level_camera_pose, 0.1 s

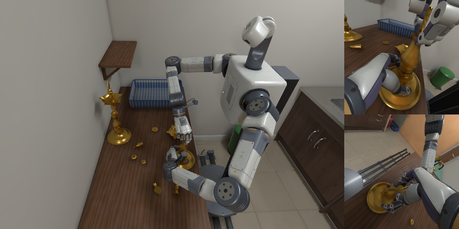R 97 739 673, 1 100 0, 36 -1 -93, 22, tips 16 27 124, 24 63 125, 6 66 126, -10 41 59, -21 40 53. L 91 870 672, 61 64 47, 55 9 -83, 78, tips 15 0 124, 24 -93 126, 6 -93 126, -10 -40 66, -21 -39 60. Base. Camera 1721, 2 64 76, 100 -4 0
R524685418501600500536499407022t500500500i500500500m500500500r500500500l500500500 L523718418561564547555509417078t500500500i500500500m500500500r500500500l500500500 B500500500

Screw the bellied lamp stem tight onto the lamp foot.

R524685419500600500513500401007t500510498i499495499m500492497r499501498l500501499 Lt500501500
